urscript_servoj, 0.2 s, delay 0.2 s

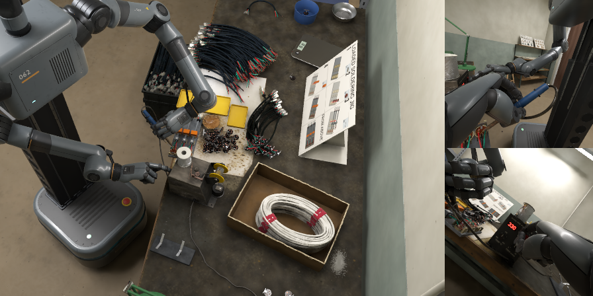R joints -22 -4 -41 81 -26 9 9, 406 114 808, 49 41 -77, 59 49 64, 0, tips 35 77 94, 30 110 121, 6 40 64, -13 37 60. L joints -2 59 -28 91 123 -86 -63, 267 263 853, -66 -39 -65, -32 92 -23, 10, tips 17 -36 122, 25 -62 124, 6 -62 124, -14 -64 120. Torso joints 768. Base. Camera 1079 -409 2322, -32 44 -84, 76 64 4
servoj([-0.3834, -0.0718, -0.7149, 1.4199, -0.4590, 0.1620, 0.1575]) # right
rq_move(255) # right
set_thumb([0.035, 0.077, 0.094]) # right
set_index([0.030, 0.110, 0.121]) # right
set_middle([0.006, 0.040, 0.064]) # right
set_ring([-0.013, 0.037, 0.060]) # right
servoj([-0.0295, 1.0338, -0.4804, 1.5887, 2.1474, -1.4939, -1.0972]) # left
rq_move(229) # left
set_thumb([0.017, -0.036, 0.122]) # left
set_index([0.025, -0.062, 0.124]) # left
set_middle([0.006, -0.062, 0.124]) # left
set_ring([-0.014, -0.064, 0.120]) # left
set_torso([0.768])
set_base([0.000, 0.000, 0.0000])

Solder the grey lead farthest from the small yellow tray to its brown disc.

set_thumb([0.035, 0.077, 0.095]) # right
set_index([0.030, 0.111, 0.121]) # right
set_middle([0.006, 0.041, 0.065]) # right
servoj([-0.0190, 1.0201, -0.4867, 1.5611, 2.1394, -1.5036, -1.1074]) # left
rq_move(255) # left
set_thumb([0.022, -0.066, 0.108]) # left
set_index([0.023, -0.041, 0.115]) # left
set_middle([0.006, -0.050, 0.118]) # left
set_ring([-0.014, -0.060, 0.119]) # left
set_base([0.000, 0.000, 0.0002])
